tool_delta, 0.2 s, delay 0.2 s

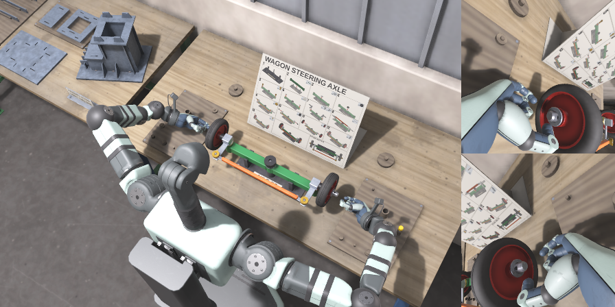R 188 1645 770, -85 2 53, 35 77 54, 28, tips 13 11 91, 13 68 92, 5 37 62, -9 34 55. L -278 1647 1084, 77 -4 -63, -42 -77 -47, 25, tips 13 -13 91, 13 -65 91, 5 -36 62, -8 -34 55. Base. Camera 1743, -10 86 51, 99 11 0

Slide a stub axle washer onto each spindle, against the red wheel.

R500500500500500500501t499499500i500500500m500500500r500500500 L501500514509501499492t500496500i501507500m500500499r500500499 B500500500
